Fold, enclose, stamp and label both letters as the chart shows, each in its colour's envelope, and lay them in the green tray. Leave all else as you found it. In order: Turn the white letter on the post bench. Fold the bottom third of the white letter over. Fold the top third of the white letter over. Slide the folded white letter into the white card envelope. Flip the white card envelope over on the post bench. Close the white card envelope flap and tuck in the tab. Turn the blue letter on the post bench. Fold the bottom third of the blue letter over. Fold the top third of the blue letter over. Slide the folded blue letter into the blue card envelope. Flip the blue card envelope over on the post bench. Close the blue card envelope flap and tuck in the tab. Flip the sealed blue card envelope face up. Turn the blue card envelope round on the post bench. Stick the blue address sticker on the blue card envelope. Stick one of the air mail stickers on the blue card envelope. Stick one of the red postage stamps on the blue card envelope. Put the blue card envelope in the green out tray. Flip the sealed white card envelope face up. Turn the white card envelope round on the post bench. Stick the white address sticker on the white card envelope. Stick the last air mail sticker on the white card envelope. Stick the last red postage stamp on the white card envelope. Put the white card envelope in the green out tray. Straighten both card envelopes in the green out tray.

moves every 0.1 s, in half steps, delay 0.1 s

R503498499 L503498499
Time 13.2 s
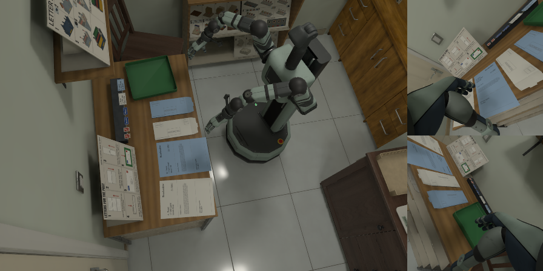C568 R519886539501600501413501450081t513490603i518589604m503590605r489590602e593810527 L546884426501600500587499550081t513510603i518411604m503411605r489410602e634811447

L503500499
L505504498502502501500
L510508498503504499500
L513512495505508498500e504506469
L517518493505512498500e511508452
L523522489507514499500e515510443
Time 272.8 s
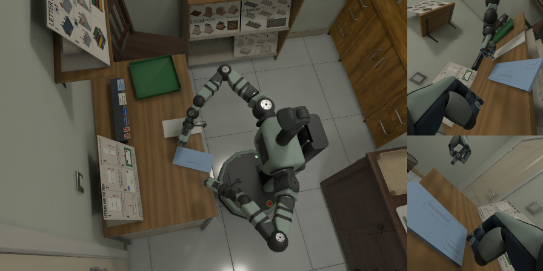C568 R503927406490594468471466411000t518537568i515538604m505536563r492533556e554875497 L541912360473595516581532451000t518463568i514460604m505463563r492466555e603849282

R489530466500484502500 L513518597500508498500e406472572
R493518479500490500500 L513516597498508498500e408472583
L513516597498508500500e414476594
L513520597500508500500e421484599
L512530593500506500500e427502600
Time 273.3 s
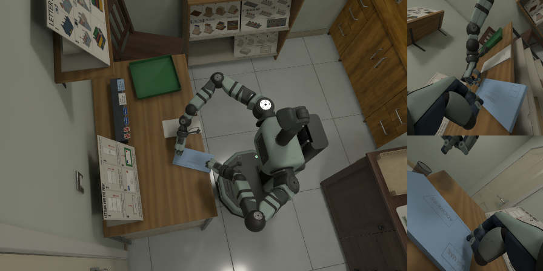C568 R501933399493594467481466408000t518537568i515538604m505536563r492533556e549876491 L544916383475595517578530445000t518463568i514460604m505463563r492466555e583842300

L511540585500506500500e436516595
L511550573e446530585
L509550556500502500500e457538566
L508540540500502500500
L506524525500502500500
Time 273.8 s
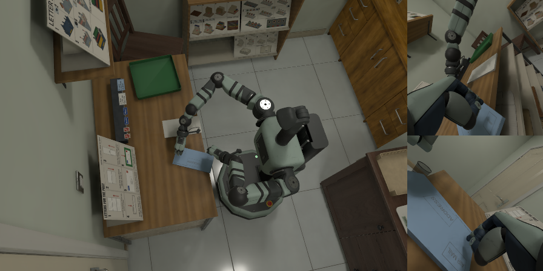C568 R501933400493594467480466408000t518537568i515538604m505536563r492533556e549876491 L546929405477596518576529442000t518463568i514460604m505463563r492466555e566848327

L506510511
hold
hold
hold
hold
hold
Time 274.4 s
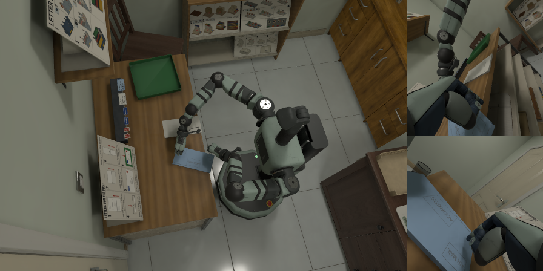C568 R501933400493594467480466408000t518537568i515538604m505536563r492533556e549876491 L547931408477596518575529441000t518463568i514460604m505463563r492466555e565850329

L502498498
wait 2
R502506498 L503510496
R502516498 L503520494
R503522496 L503528492
R503524496 L503528492
R502518498 L503518492
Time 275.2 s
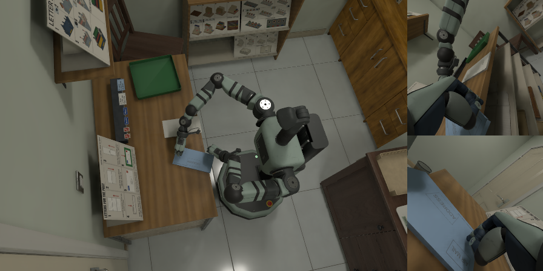C568 R501937399493594467480466408000t518537568i515538604m505536563r492533556e549878490 L547936407477596518575529441000t518463568i514460604m505463563r492466555e564855327

R502510500i499503501 L501508492
R502512500 L500502490
Ri499504501 L496500485
R498512500i499503501 L495498479
R494512499 L492498472e512504461
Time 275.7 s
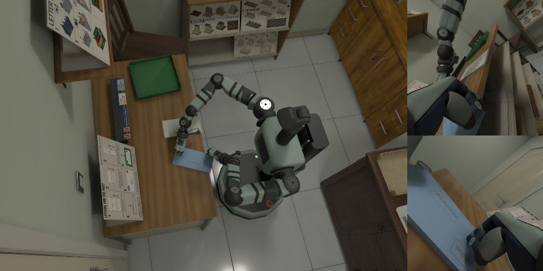C568 R501937399493594466481465408000t518536568i515538604m505536563r492533556e549878490 L547938404477596518575529441000t518463568i514460604m505463563r492466555e565856323

R488510500 L488500464e516508452
R484510501i499503501 L485500455e521508447
R482510501i499503501 L482500449e526506441
R482510501 L478500446e530506440
R482510501 L473500439e536506437
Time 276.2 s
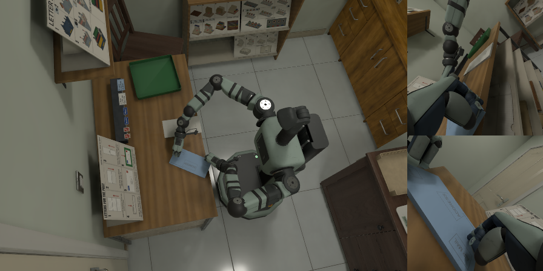C568 R497937399493594466481465408000t518537567i514543605m505536563r492533556e547878488 L542938393477596518575529441000t518463568i515460604m505463563r492466555e571858309

R483510503i500499500 L465500430498500502500e540506438
R484510501 L450500417i499496502
R488510496 L452504419i499496502
L457502426i499496501
R504508501 L456504430i499494502
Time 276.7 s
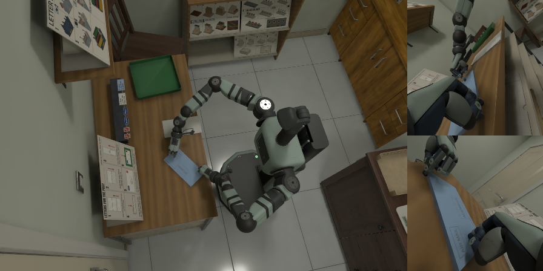C568 R492937399493594466481465408000t518537567i514546606m505536563r492533556e546878485 L532937375477595518575530441000t518463568i515462604m505463563r492466555e582858294

R504508499i501493498 L452502436
R505508497i501492497 L449502439
R509510495i502491497 L448502443i499496501
R513510494i501493498 L448502447e503510494
R517510493e498512498 L445502451
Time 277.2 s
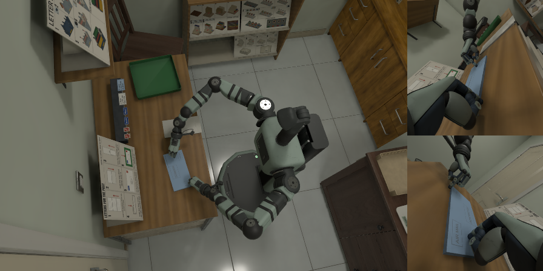C568 R493937397492594466480465408000t518537567i514543605m505536563r492533556e546878485 L519937359477595518575530441000t518463568i514458605m505463563r492466555e586859290

R520510491 L444502457
R520510489i501492497 L443502463
R522510487i501493497 L444502469
R525510484 L443502475
R527512482i501495498 L444502481
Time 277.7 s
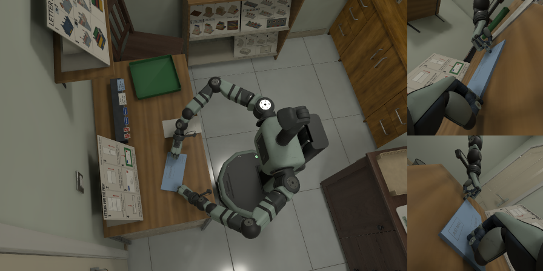C568 R497937394492594466480465408000t518537567i515538604m505536563r492533556e546879485 L503937349477596518575530441000t518463568i514460604m505463563r492466555e582861293

R525512482 L445502487
R525512482 L449502490
R518512487i500499500 L468502495i499495501
Ri500501501 L490502500i499494502
Li499494502
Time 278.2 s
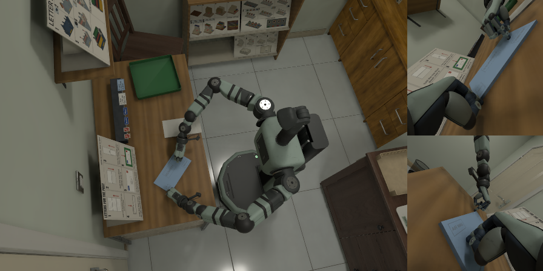C568 R501937390492594466480465408000t518537567i515534602m505536563r492533556e546880485 L491937345477596518575529441000t518463568i515461604m505463563r492466555e577864298

R508512499i500501500
R507512497 L497502504
R514512488i500501500 L479502505
R524512479i499502501 L458502508
R526512476 L451502513
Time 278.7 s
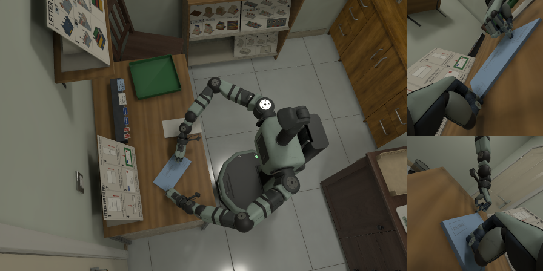C568 R502937389492594466480465408000t518536568i515535603m505536563r492533556e545880484 L489937345476596518575530441000t518463568i514459605m505463563r492466555e576864299

R526512474i499503501 L455502517
R525512472 L458502522
R523512471i499503501 L462502524i499496501
R518512475i499504501 L466502525
R514512476 L472502526
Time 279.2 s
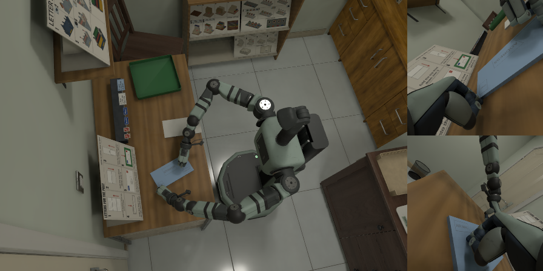C568 R507937382492594466480465408000t518536568i515536603m505536563r492533556e544880481 L476937350477596518575529441000t518463568i514460605m505463563r492466555e567870311

R512512476i499505502 L476502526
R512512478i499506502 L480502525
R509512483 L485502520i499495502
R508512489i499507502 L492500513
L498488500
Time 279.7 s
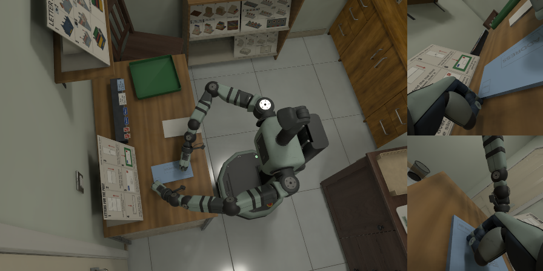C568 R508937377493594466480465408000t518536568i515538604m505536563r492533556e542880478 L470937355477596518575529441000t518463568i514458605m505463563r492466555e564874318

R507510497i499507502 L502472486i500498500
R507496497e499506496 L512448478500498500500i500501500
R506480499i499508502 L526434476i500502499
R504460513500504500500i498508502 L551440472502496502500i500502500e538444439
R507450533500510502500i500501500 L574458467502492502500e555452424
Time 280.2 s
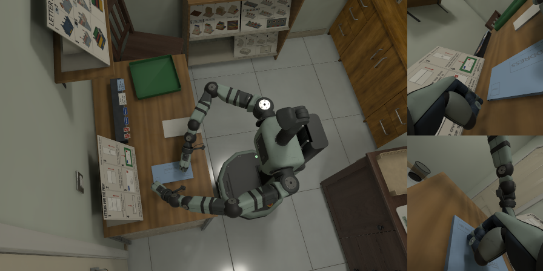C568 R509936376493594467480466408000t518537568i514541605m505536563r492533556e542880478 L472928351477596517576529441000t518463568i514459605m505463563r492466555e567865313

R509450558500516502500i500498500 L585468465502492500500
R508454576500520500500 L587470465502494500500
R507458586500520498500 L587474465500494500500
R508460588500522498500 L585474465500492500500
R509460586500522500500 L585474463502492500500
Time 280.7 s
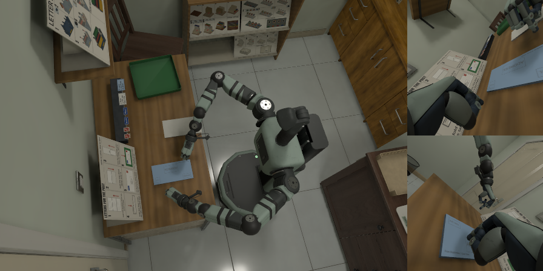C568 R510923393488594468467466412000t518537567i514540605m505536563r492533556e551874493 L493919341474595517579531447000t518463568i515461604m505463563r492466555e585853293

R509460584500522500500 L587474463502492500500
R507460584500522500500 L587474463502492500500
R507460584500522500500 L585474463500492500500e590506456
R507462580500520500500 L585472463500494500500
R507466570500518500500 L583472463502494500500
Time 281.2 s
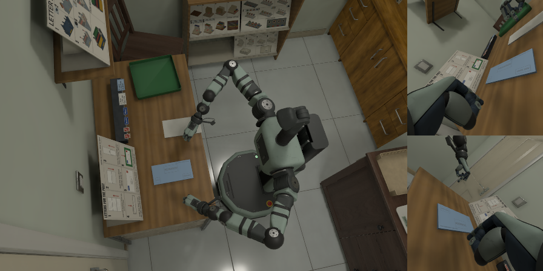C568 R511912416481594471449466421000t518537567i514541605m505536563r492533556e568870510 L516912331471594516583533454000t518463568i515461604m505463563r492466555e609850280

R506472554500514500500 L578474466502492500500
R505482535500508500500 L572478469500494500500
R501492518500504500500 L554484476500496500500
L535490485
L517496493
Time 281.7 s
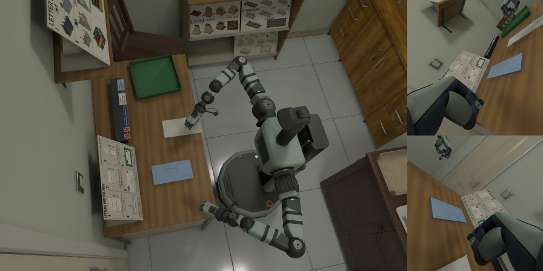C568 R513906429478594473441465427000t518537567i514541605m505536563r492533556e579871516 L535905322469594515584535459000t518463568i515461604m505463563r492466555e632860272

hold
L502498500500498500500
hold
hold
hold
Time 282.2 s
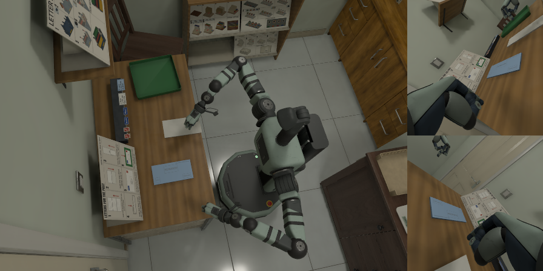C568 R512906429478594473441465427000t518537567i514541605m505536563r492533556e579871516 L537905321469594514585534460000t518463568i515461604m505463563r492466555e635862272

Rt500500507i499507502
Rt498493525i498523504
Rt496473536i498538502
Rt495457529i499538498
Rt497460514i500529495
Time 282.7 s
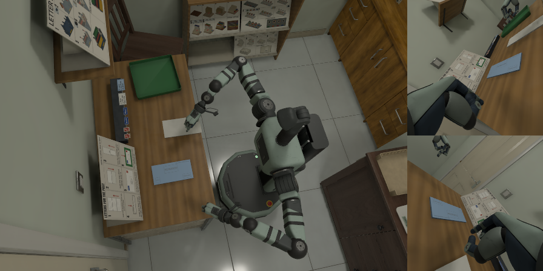C568 R512906429478594473441465427026t514516602i512573608m505536563r492533556e579871516 L537905321469594514585534460000t518463568i515461604m505463563r492466555e635862272

Rt499474501
Rt500488498
hold
hold
B500499500
B503492500
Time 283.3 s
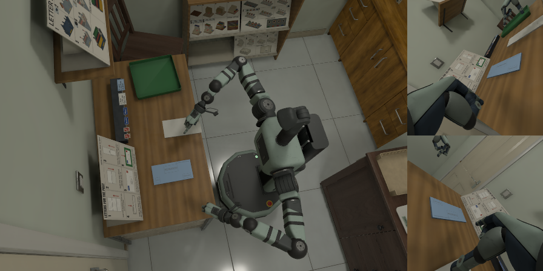C568 R512906429478594473441465427059t513490603i512586605m505536563r492533556e579871516 L537905321469594514585534460000t518463568i515461604m505463563r492466555e635862272

B508479499
B513465498
B517454497
B519449497
R502498502500500500500 B519449498
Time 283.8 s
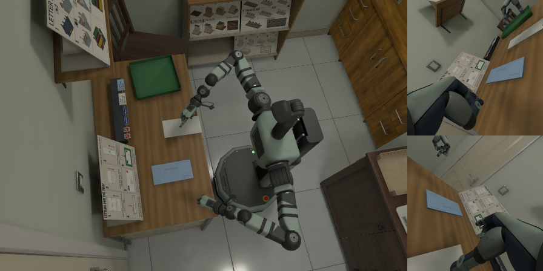C568 R505906442478594473440465428059t513489603i512586605m505536563r492533556e572871528 L529905334469594515585534460000t518463568i515461604m505463563r492466555e626861284

B517456498
B513466498
B507481499
hold
hold
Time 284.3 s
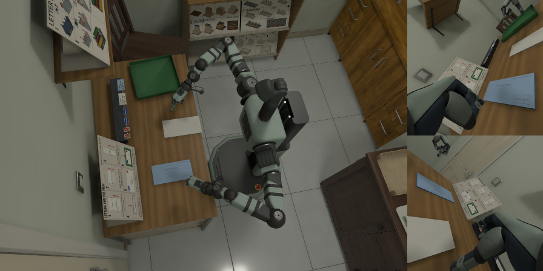C568 R492907463478594473440465428059t513489603i512586605m505536563r492533556e560871547 L516905355469594514585534459000t518463568i515461604m505463563r492466555e614862303

hold
hold
R497504508
hold
hold
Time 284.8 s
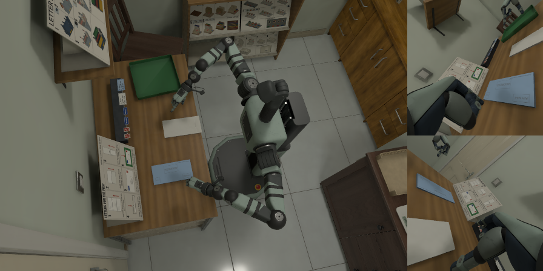C568 R492906462478594474440466428059t513489603i512586605m505536563r492533556e560871547 L516905353469594515585534459000t518463568i515461604m505463563r492466555e613862303

hold
hold
hold
hold
hold
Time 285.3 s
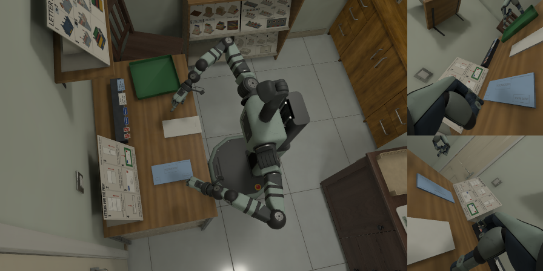C568 R493906462478594474440466428059t513489603i512586605m505536563r492533556e560871547 L517905353469594515585534459000t518463568i515461604m505463563r492466555e614862303

hold
hold
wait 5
R487504508499508504500t500507501i500498500
R469508516497518508500t500510501i500494500
R450514525496528514500t499513501i500492500
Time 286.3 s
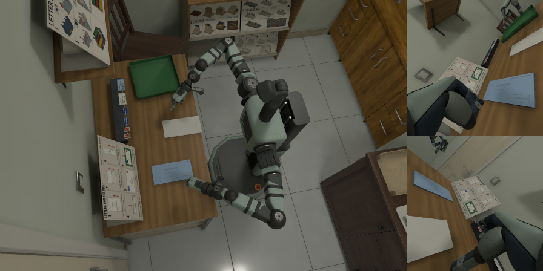C568 R490907463475593474437464431055t513493604i513584606m505536563r492533556e560871547 L517905353469594515585534459000t518463568i515461604m505463563r492466555e614862303

R433518533495538518500t499512500i500491499
R422520535495542521500t500511500i500491499
R420522537495544521500t500511500i500490500
R420522537495546521500t500512500i500489500
R418522536495546523500t500511500i500489500
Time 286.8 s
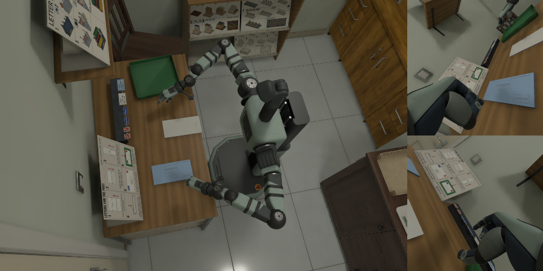C568 R468913473449585486424448462028t512512604i513568605m505536563r492533556e556874545 L517905353469594515585534459000t518463568i515461604m505463563r492466555e614862303

R418522536495544523500t500509500i500490500
R418522536495544521500t500503500i500495500
R418522536495546521500t500502500i500496500
R418522534495546523500e433536444
R416522534495546523500t501512497i501487497m500500498r500500498e433540432
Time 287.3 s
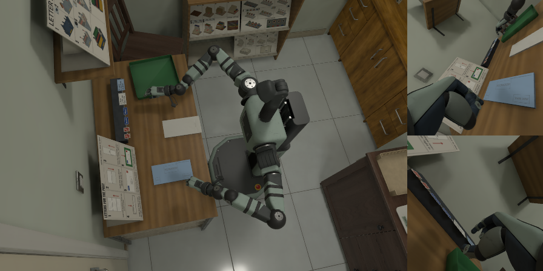C568 R444919484432573508427432496015t512519604i513559605m505536562r492533556e541880535 L517905353469594515585534459000t518463568i515461604m505463563r492466555e614862303

R414522534495544521500t500502500i500499500m500501500r500500499
R416520532495542521500t501508498i501493498m500501500
R421520531497538520500t500496501i500505501r500500501
R433518527498526516500m500500501
R446518522499514510500i499505501
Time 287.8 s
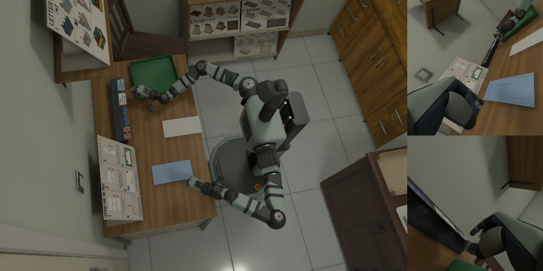C568 R424925493427562529442421521008t513525603i514554604m505537562r492533555e528888517 L516905353469594515585534459000t518463568i515461604m505463563r492466555e614862303

R461514519499506504500i499502501
R472510514
R485506508
hold
hold
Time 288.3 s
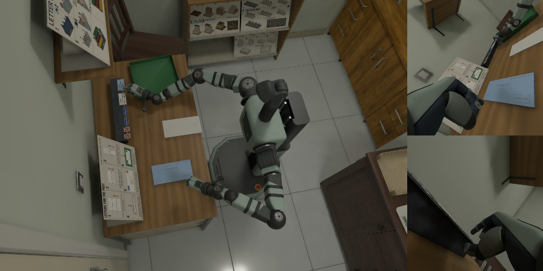C568 R415929496427560532445420524013t513522604i513557606m505537563r492534556e524893507 L517905353469594515585534459000t518463568i515461604m505463563r492466555e614862303

hold
R495498503
R489498506
R487498508
R487498508
R489498508
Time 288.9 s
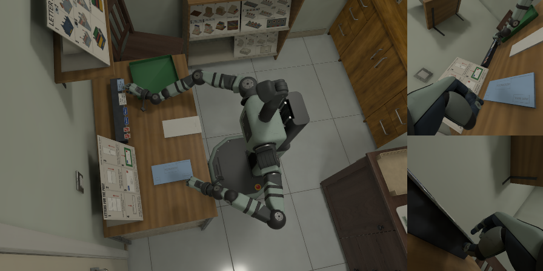C568 R413928498427560532445420524013t513522604i513557606m505537563r492534556e523894504 L517905353469594515585534459000t518463568i515461604m505463563r492466555e614862303

R491498507
hold
hold
hold
R502498500t500503500i500496500
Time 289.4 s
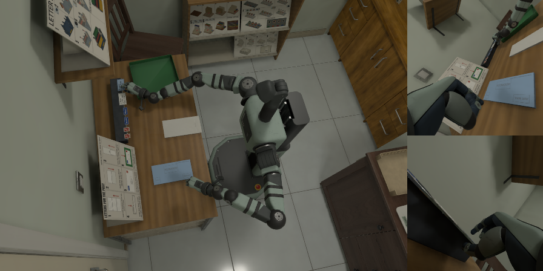C568 R411929499427560532445420524013t513522604i513557606m505537563r492534556e523894502 L517905353469594515585534459000t518463568i515461604m505463563r492466555e614862303

Rt500505500i500494500
hold
Rt500504500i501494500
Rt500503500i501494500
Rt500503500i501494500
Rt500503500i501494499
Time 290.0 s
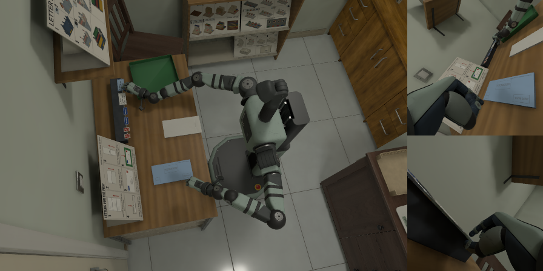C568 R411929499427560532445420524002t513528604i514549606m505537563r492534556e523894502 L517905353469594515585534459000t518463568i515461604m505463563r492466555e614862303

Rt500504500i501494499
Ri500499499
Rt500504500
Rt500504500
Rt500504500
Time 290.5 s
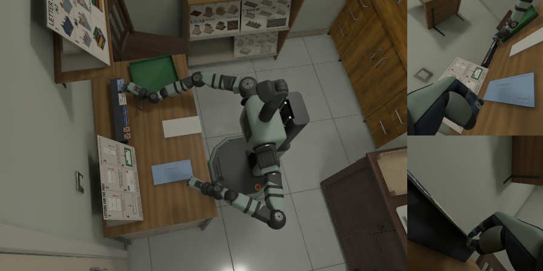C568 R411928499427560532445420524000t513532604i514546605m505537563r492534556e523894502 L517905353469594515585534459000t518463568i515461604m505463563r492466555e614862303

Ri500501500
Rt500503499i501496499m500500499r500500499
Rt500507497i501491497m500500497r500500498
Rt501509496i502488496r500500497
Rm500500497
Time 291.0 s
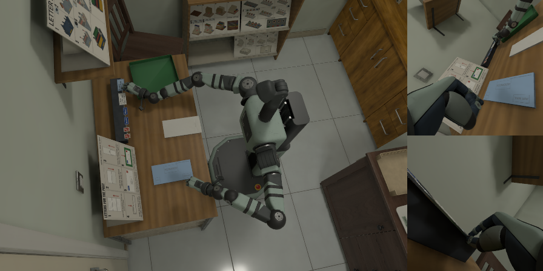C568 R411929499427560532445420524000t513535604i514546605m505537562r492534555e523894502 L517905353469594515585534459000t518463568i515461604m505463563r492466555e614862303

Rt501509496m500500497r500500498
Rr500500498
Rm500500497r500500498
Rt501508497r500500498
R504494503m500500497r500500498
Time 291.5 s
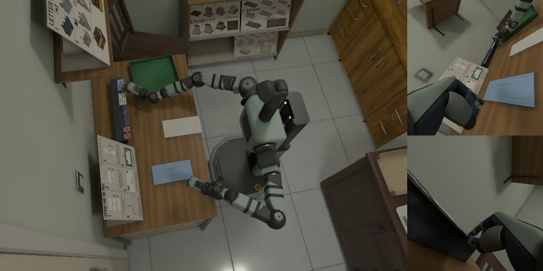C568 R410928499427560532445420524000t513536603i515545605m505537557r492534551e523894502 L517905353469594515585534459000t518463568i515461604m505463563r492466555e614862303

R501486504r500500498
R501478506m500500498r500501498
R499472510
R498468512t501509497m500501498r500501499
R498468512
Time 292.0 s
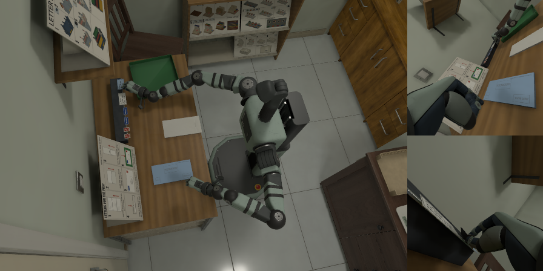C568 R410925500427560532445420524000t513535604i515543605m505537554r492534548e523892504 L516905353469594515585534459000t518463568i515461604m505463563r492466555e614862303

R498462512e501492508
R498460516t502511496i500493497r500501499
R496464514t502508497i500495498
R494460511t503505498i500498499
R499458506500498500500t503504499i500499500m500500502r500500501
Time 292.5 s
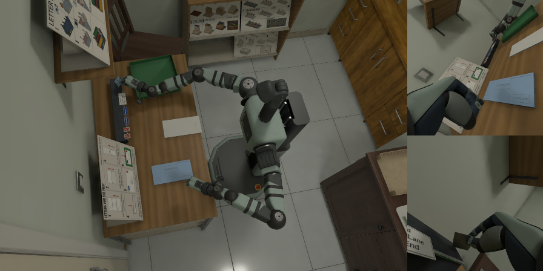C568 R408915503427560532445420524000t512535604i514543605m505538553r492536547e523887508 L517905353469594515585534459000t518463568i515461604m505463563r492466555e614862303

R508460497500496500500m500499502
R524470477500490500500i500498499m500499503r500500502
R541488453500482498500t501503499
R552500437501476496500e522496542
R559504428501474496500t501504498i501495498
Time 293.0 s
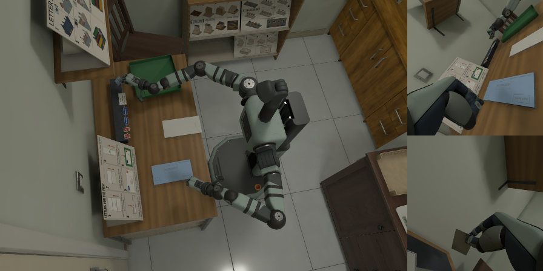C568 R414908496425561525442421518000t513535604i514545605m505537556r492536549e527883517 L517905353469594515585534459000t518463568i515461604m505463563r492466555e614862303

R561506426500474498500t501505498i501494498m500500499 L493502503
R559506426500472498500t501506498i501493498r500500499 L477508505500504500500
R557506426501472496500t501508497i501493497m500500498r500500498 L456516510500508500500
R557506426503474496500t502509497i502492497m500501498 L435522515500510500500
R557504426503474496500i502491496e509502509 L422526519500512502500
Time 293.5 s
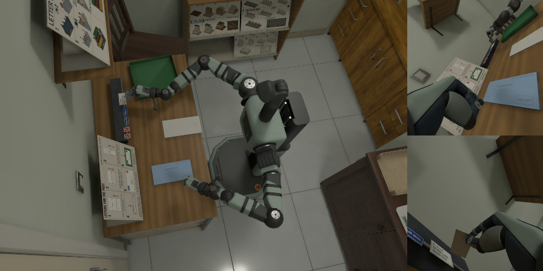C568 R428910477423563507437422504000t513535604i514544605m505537555r492536548e531881523 L511907355470594516583534457000t518463568i515461604m505463563r492466555e608857304

R559504428500472498500 L418528520500512502500
R559504426500472498500 L418532522500512502500
R559504426501474496500m500500499 L422538523500512502500
R558504424501474496500 L432548522500508502500
R560504424500472498500 L448558521500504502500
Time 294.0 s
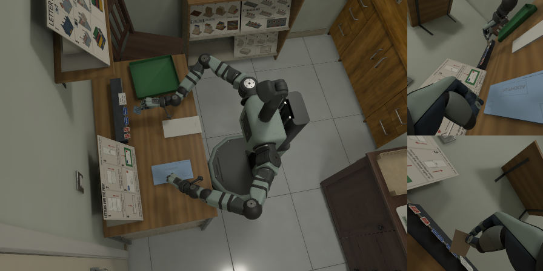C568 R445911454426565487436424485000t514535604i515544605m505538553r492536547e532880524 L487917361472594519577534446000t518463568i515461604m505463563r492466555e578853314

R559504426500472498500e493504491 L465554517
R559504426503472496500e490508488 L480540513
R557504426503472496500 L491522509
R559502426500474498500 L497510504500500500500
R560504424500474498500
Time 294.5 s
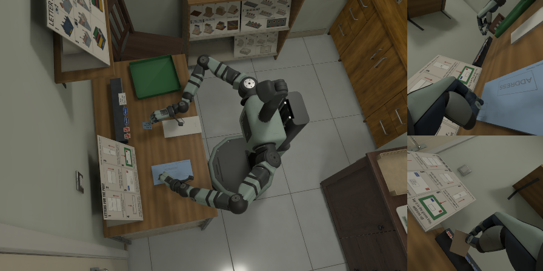C568 R459913435432568471440426470000t514535604i515544605m505538553r492536547e530881522 L480928365472594520577534446000t518463568i515461604m505463563r492466555e570858318

R558504424501472496500
R557504426501472496500e484506473
R557504426501472496500
R557506426501474496500
R557504426500474498500
